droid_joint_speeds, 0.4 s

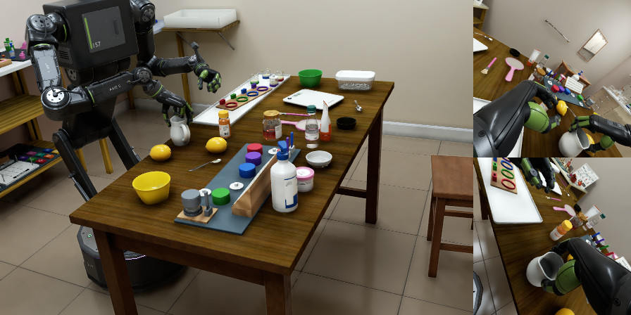R joints 50 25 -75 108 40 -63 24, 405 40 838, -1 0 -100, 58 81 -1, 55, tips 14 16 124, 23 89 128, 7 82 126, -10 43 56, -22 42 50. L joints -28 14 20 124 79 -41 23, 378 221 915, 41 -88 -26, -91 -42 1, 19, tips 15 -30 124, 24 -64 125, 6 -64 125, -10 -40 66, -21 -39 60. Torso joints 439. Base. Camera 1739 -1010 1514, -63 63 -45, 74 67 -9

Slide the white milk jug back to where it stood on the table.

[0.00, 0.00, 0.00, 0.00, 0.00, 0.01, 0.00, 0.33, -0.004, -0.053, 0.007, 0.000, 0.011, -0.002, 0.002, 0.049, 0.008, 0.000, 0.000, 0.000, 0.000, 0.000, 0.000, 0.00, 0.00, 0.00, 0.00, 0.00, 0.00, 0.00, 0.80, 0.000, 0.000, 0.000, 0.000, 0.000, 0.000, 0.000, 0.000, 0.000, 0.000, 0.000, 0.000, 0.000, 0.000, 0.000, 0.000, 0.000, 0.000, 0.000]
